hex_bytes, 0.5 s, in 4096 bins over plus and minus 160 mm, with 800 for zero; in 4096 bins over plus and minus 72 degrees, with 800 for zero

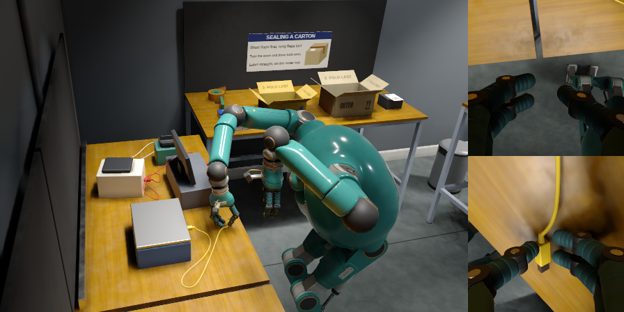R 10 1026 1335, 16 99 6, -96 14 24, 13, tips 0 -15 145, 12 15 147, -12 14 147. L 133 770 1073, -2 100 -1, -12 1 99, 22, tips 0 20 145, 12 -19 147, -12 -19 147. Base. Camera 1050, 2 48 87, 100 -4 0

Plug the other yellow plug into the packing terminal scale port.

8037A684779F808808E258007F4808800800800800800800800800800800800800D29800800800800800800800800800800800800
